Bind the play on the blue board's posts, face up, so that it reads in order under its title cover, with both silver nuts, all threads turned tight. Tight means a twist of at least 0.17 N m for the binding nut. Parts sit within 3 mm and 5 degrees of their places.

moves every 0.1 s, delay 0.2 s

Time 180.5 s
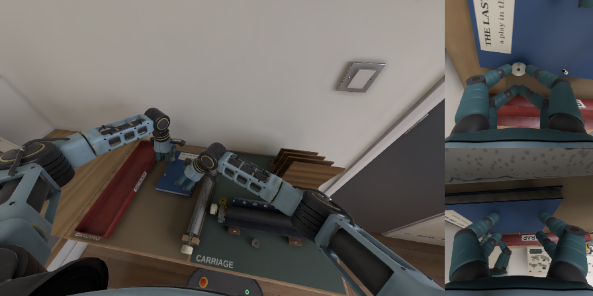C547 R462634335443581515474500403060t519462631i519539631m481538631r481462631e556591283 L437635362491600501492500400018t518517630i519482631m481495626r481505626e402566298

L503499505500534500500
L503499505500537500500t500480491i500532482m500517490r500483490
L503499505500538500500
L503499505500536500500t500478489i500534479m500520487r500480487
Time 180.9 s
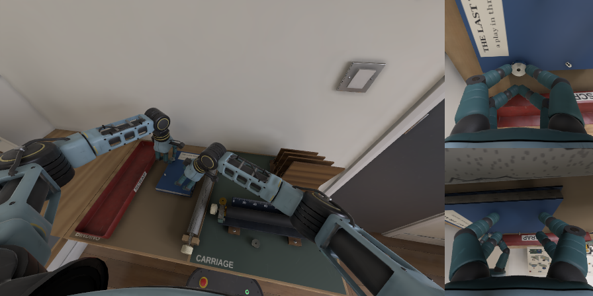C547 R462634335443581515474500403060t519462631i519538631m481538631r481462631e556591283 L438635363491600503469500405018t519517630i519483631m481495626r481505626e402566298

L502500503499525500500
L502500502499513500500
hold
hold
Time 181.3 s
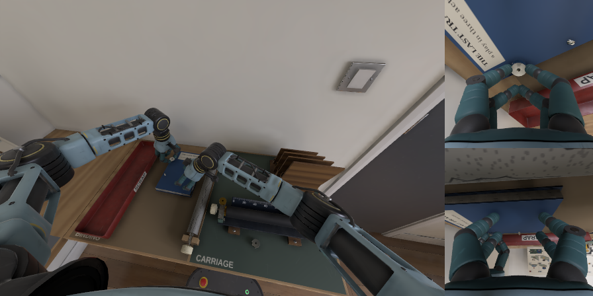C547 R462634335443581516474500403060t519462631i519538631m481538631r481462631e555591283 L438635364493600506433500425017t520516630i519483631m481495626r481505626e402566298

hold
Ri500501502 L502499501500514500500e500496501
L504499503500527500500
L505499503500537500500
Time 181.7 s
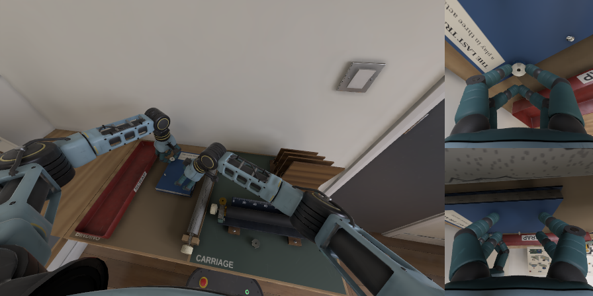C547 R462634335443581515474500403060t519462631i519538631m481538631r481462631e555591283 L439635365493600506431500428017t520517630i519483630m481495626r481505626e402566298

L505499503500538500500
L504499502500527500500
Rt502500501
L501500500500505500500
